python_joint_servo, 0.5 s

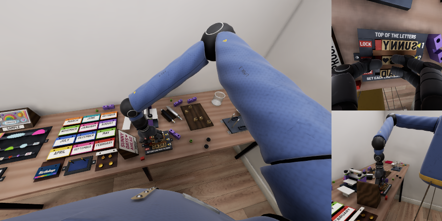R joints 100 -11 -118 114 -70 -2 -80, 467 163 44, 8 -18 -98, 38 -90 20, 19, tips 0 -22 159, 15 19 160, -15 20 160. Torso joints 807. Base. Camera 134 14 754, 66 12 -74, 18 -98 0
arm.servo_j([1.739, -0.201, -2.064, 1.997, -1.226, -0.028, -1.388])
arm.gripper.move(0.019)
arm.move_thumb(0.000, -0.022, 0.159)
arm.move_index(0.015, 0.019, 0.160)
arm.move_middle(-0.015, 0.020, 0.160)
torso.move(0.807)
base.move(0.000, 0.000, 0.000)

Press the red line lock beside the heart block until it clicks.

arm.servo_j([1.716, -0.212, -2.086, 1.972, -1.224, -0.037, -1.400])
arm.gripper.move(0.018)
arm.move_thumb(0.000, -0.021, 0.159)
base.move(0.000, 0.000, 0.001)
